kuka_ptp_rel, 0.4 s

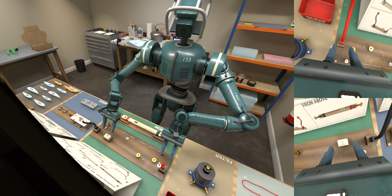R joints 34 41 -42 107 -146 82 42, 523 -229 88, 48 1 -88, 2 -100 0, 58. L joints 54 42 -73 115 -150 80 70, 495 147 103, 57 -1 -82, 0 -100 1, 38. Torso joints 490. Base. Camera 857 238 740, -68 -40 -62, -52 86 1

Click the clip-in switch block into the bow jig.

R: PTP_REL {A1 -0.79, A2 -1.83, A3 -1.29, A4 -4.34, A5 -2.26, A6 -3.49, A7 -0.22}
